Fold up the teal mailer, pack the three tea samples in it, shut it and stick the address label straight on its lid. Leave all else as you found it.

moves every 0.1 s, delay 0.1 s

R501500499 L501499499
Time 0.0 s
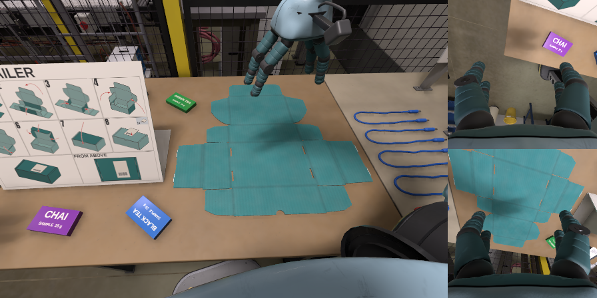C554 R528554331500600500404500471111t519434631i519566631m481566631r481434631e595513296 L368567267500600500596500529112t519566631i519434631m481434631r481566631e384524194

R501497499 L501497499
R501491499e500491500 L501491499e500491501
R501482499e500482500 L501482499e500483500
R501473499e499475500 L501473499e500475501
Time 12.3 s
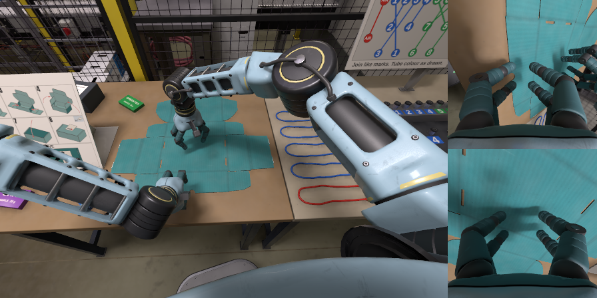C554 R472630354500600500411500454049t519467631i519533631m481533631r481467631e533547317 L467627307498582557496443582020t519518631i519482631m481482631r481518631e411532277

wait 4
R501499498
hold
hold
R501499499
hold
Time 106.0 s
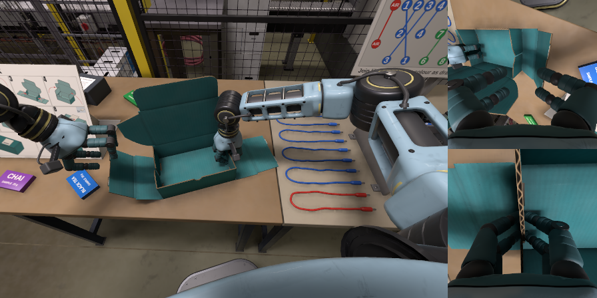C554 R502637341499600500404499472000t519494630i519508629m481506630r481492630e572558320 L428599314543589513414545475040t519527612i519472613m481472613r481528614e376547237

L476518494503500488500t500496497i500506497m500506497r500494497
L478521495503500489500t500499499i500501498m500501498r500499498
L479525495503500489500t500499500i500501499m500501499r500499499
L481525495503500490500t500501500i500499499m500499499r500501499
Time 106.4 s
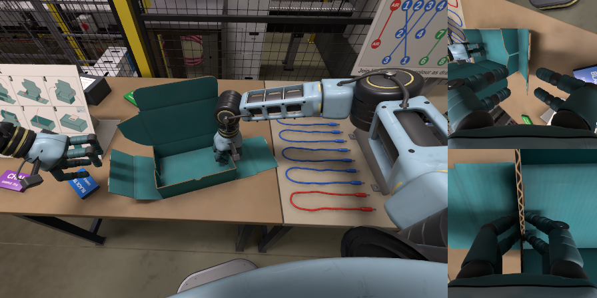C554 R502637341499600500404500472000t519494630i519508629m481506630r481492630e572558320 L419605312556581517422558477035t519525611i519474612m481474612r481526612e375551229

L484523496503500491500t500499499i500501499m500501499r500499499
L489518497502500494500t500497498i500504498m500504498r500495498
L494511499t500501500i500500499m500500499r500500499
L498505501500500499500i500499500m500499500
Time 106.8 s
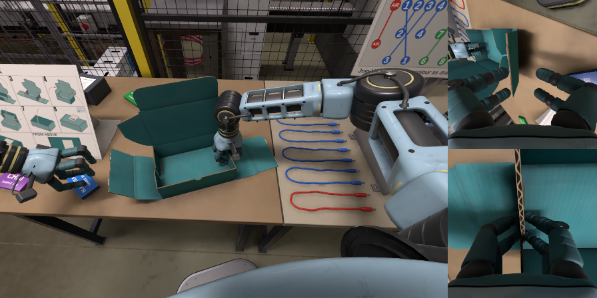C554 R503637341499600500404500472000t519494630i519508629m481506630r481492630e572558320 L413613310565574519429567479034t519525610i519475611m481475611r481526611e374554226

Lt500502501
hold
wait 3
L502499502
L503499502
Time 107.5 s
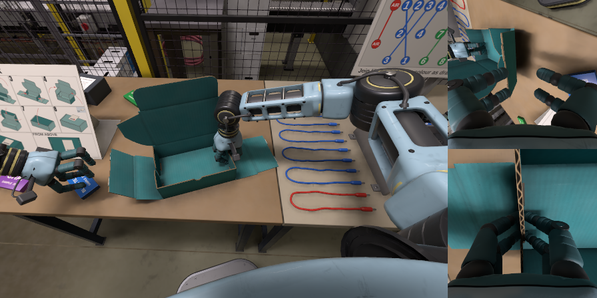C554 R502637341499600500404500472000t519494630i519508629m481506630r481492630e572558320 L412614310565573520430568480036t519526611i519474611m481474611r481526611e374554226

hold
hold
hold
L506517502
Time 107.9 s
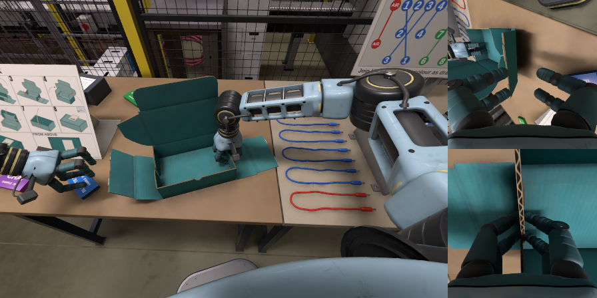C554 R502637341499600500404500472000t519494630i519508629m481506630r481492630e572558320 L413614310565573520430568480036t519526611i519474611m481474611r481526611e374554226

L510533503
L515539504e502507513
L518533505
L520523506
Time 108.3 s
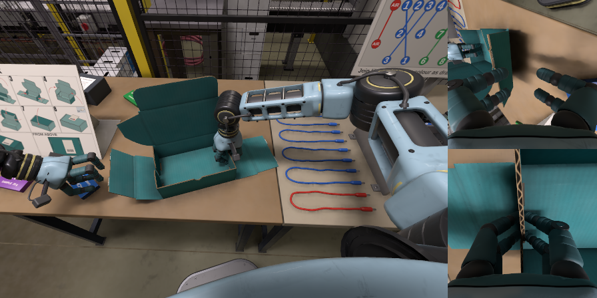C554 R503637341499600500404500472000t519494630i519508629m481506630r481492630e572558320 L416622311566573519430568480036t519526611i519474611m481474611r481526611e375556229

L523514507
L533499511499499502500
L544486514498499504500
L551478516498499507500
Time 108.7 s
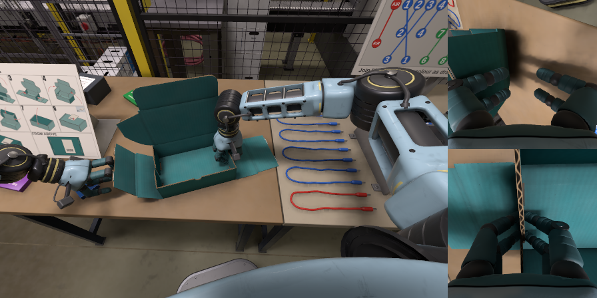C554 R503637341500600500404500472000t519494630i519508629m481506630r481492630e572558320 L424627313565573519430568479036t519526611i519474611m481474611r481526611e376557234

L553479516498500509500
L553485515497500511500
L551493515497500511500
L542503512497500512500
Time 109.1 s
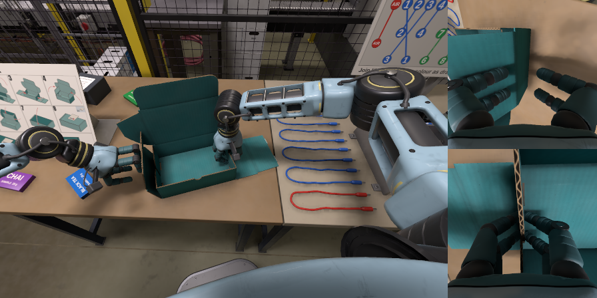C554 R502637341499600500404500472000t519494630i519508629m481506630r481492630e572558320 L441620319557580517423560477036t519526611i519474611m481474611r481526611e378553244

L530510510497500513500
L515515505496500513500i500498501m500498501
L504517502496500512500
L498517500497500510500m500497501
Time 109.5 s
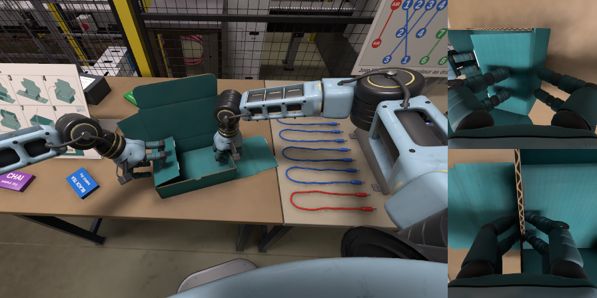C554 R502637341499600500404500472000t519494630i519508629m481506630r481492630e572558320 L452622322545588514415547475035t519526611i519475610m481475610r481526611e384550256

L496514500497500509500i500498501
L497510500i500498501m500498501
L499505500499500504500m500498501
Li500498501
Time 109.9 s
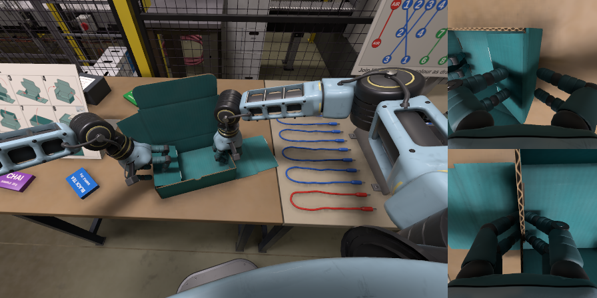C554 R502637341499600500404499472000t519495630i519508629m481506630r481492630e572558320 L451627321536593510411537473036t519526611i519474610m481474611r481526611e387549260

hold
L500502501
L500503501499500501500
L501509501498500506500
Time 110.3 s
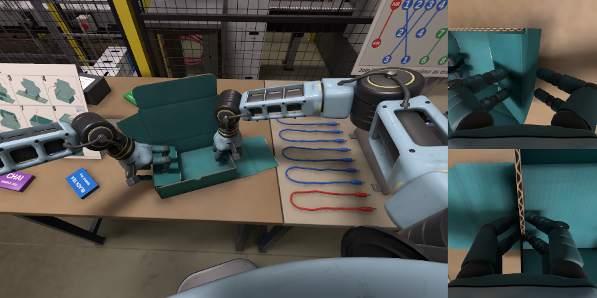C554 R502637341499600500404499472000t519495630i519508629m481506630r481492630e572558320 L451627321534593510410536473037t519526611i519474611m481473611r481526611e387549260

L501516501496500512500
L503522502495500517500
L504523502494500520500
L503521502494500520500m500499500
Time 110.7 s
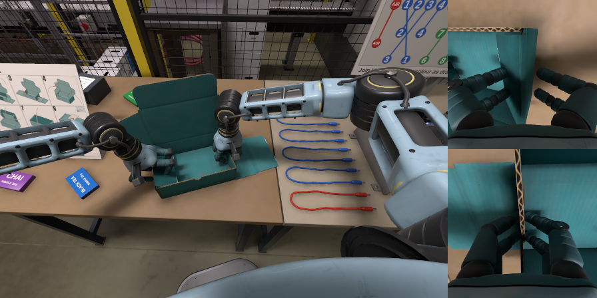C554 R502637341499600500404499472000t519495630i519508629m481506630r481492630e572558320 L451631321524597507407525472037t519526611i519473611m481473611r481526611e391548266

L502517501495500519500t500497498i500499500r500497498
R502510499 L501512501497500513500i500505498m500505498r500495498
R502506499 L500507501499500507500t500493497i500512495m500512495r500489495
R502502499 L498504500t500491495i500518490m500518490r500485491
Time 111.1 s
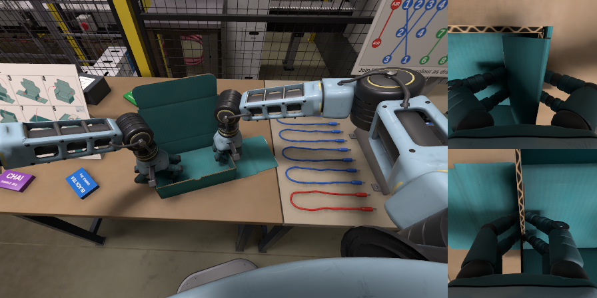C554 R502637341499600500404499472000t519495630i519508629m481506630r481492630e572558320 L451638321502600500404502472035t519524609i519474611m481474611r481524610e401548274

R501499499 L498502499500500501500t500491495i500516491m500516491r500486492
R502499499 L498500499t500492495i500515490m500515490r500486491
R501499499 L498499498t500494496i500512492m500512492r500488493
L497499497t500495497i500510493r500489495
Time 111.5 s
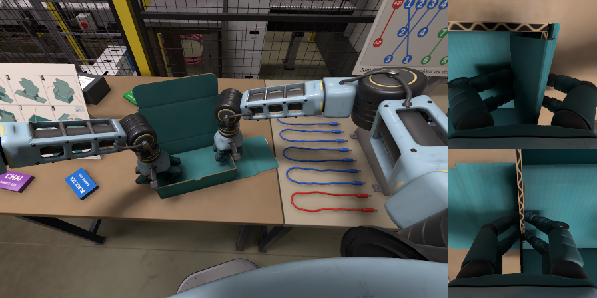C554 R503636340499600499404499472000t519494631i519508630m481506630r481492631e573557318 L451639320500600500404500471018t519518607i519483608m481483608r481517606e402548273

L496500497m500510493r500491496
L496500498
L496500498
L497501498
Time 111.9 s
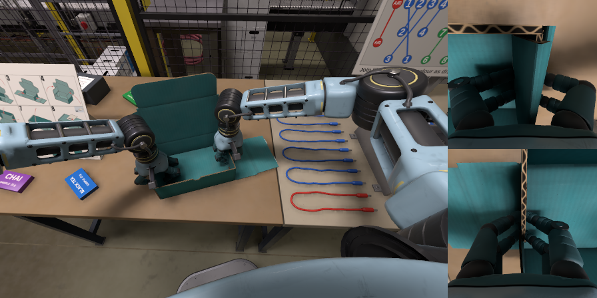C554 R503636340499600499404499472000t519494631i519508630m481506630r481492631e573557319 L449639320500600500404500471016t519516607i519484607m481484608r481515605e401548273

L497502498
L498505499
L499508499500500501500e505502504
L500510499499500503500r500492497
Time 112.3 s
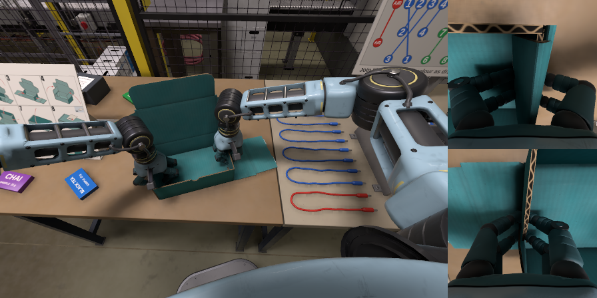C554 R503636340499600499404499472000t519494631i519508630m481506630r481492631e573557319 L448639320500600500404500471016t519516607i519484607m481484608r481515605e400548272

L500511499499500505500r500493498
L500512499498501506500i500507495m500507495r500494499
L500513499497501506500i500505497m500506496r500495501
L501513499497501505500i500505497r500494499
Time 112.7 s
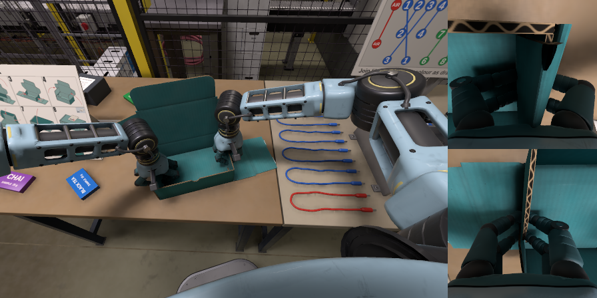C554 R503637340499600499404499472000t519494631i519508630m481506630r481492631e572558319 L448642320495600499405495471011t519515606i519488605m481488605r481514603e403549275

L501513499498500504500
Rm500488495 L501512499t500490494i500510494m500510494r500486493
hold
Lt500490494i500508496m500508496r500486494
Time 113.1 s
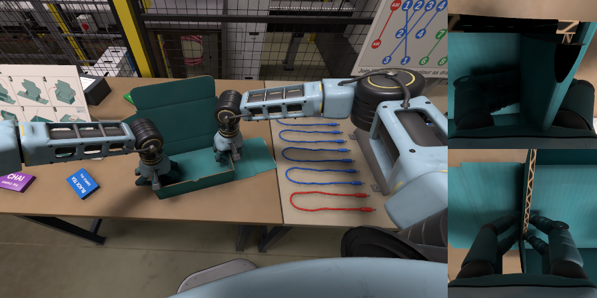C554 R503637340499600499404499472000t519494631i519508630m481506630r481492631e572558320 L447643321489599498405489471006t519514606i519492603m481492603r481513603e405549277

Li500506496
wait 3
R501500501
R502500501
hold
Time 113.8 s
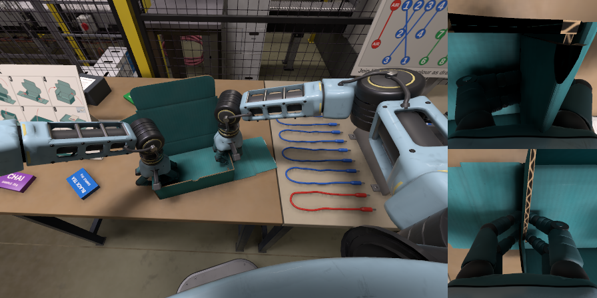C554 R503637341499600500404499472000t519494631i519508630m481506631r481492631e572558320 L447642321488599497405488471003t519513606i519493603m481493603r481512603e406549278

R502500500
hold
hold
hold
